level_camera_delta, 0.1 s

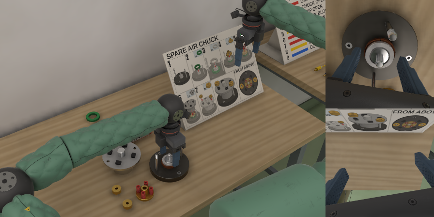R 304 741 1201, 0 100 0, 67 0 75, 110. L 17 934 883, 0 100 0, 57 0 -82, 61. Camera 986, 0 64 77, 100 1 0

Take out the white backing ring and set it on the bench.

R500500500500500500500 L500506500
